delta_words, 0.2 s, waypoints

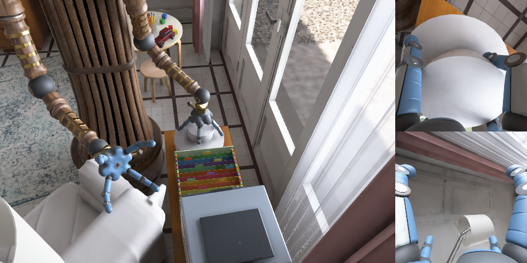R -203 876 540, 62 -37 -69, -58 -81 -9, 195, tips 0 -129 166, 129 0 166, 0 129 166, -129 0 166. L 42 1349 1143, 0 100 0, 13 0 99, 135, tips 0 79 178, 127 0 172, -1 -75 179, -125 0 173. Camera 1492, 1 76 65, 100 -2 0

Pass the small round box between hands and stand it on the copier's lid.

R away 1 tipaway 0i501500500m500500500r499500500 L right 1 up 50 near 9 cw 5 tipright 2 close 15t500487499i502500498m501520498r505500503
